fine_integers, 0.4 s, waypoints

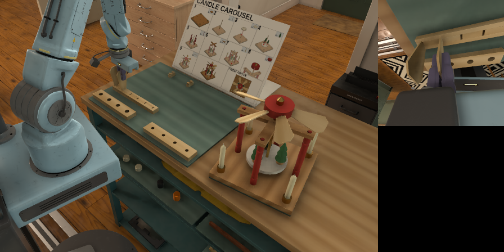R 372 238 85, -1 3 -100, 19 -98 -3, 2. Base. Camera -30 -710 710, 45 61 -65, 81 -59 1
37197,23814,8508,-30942,-2936,44,160,0,0,0

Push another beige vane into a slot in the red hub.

37154,23853,11472,-30921,-2931,38,55,1,2,0
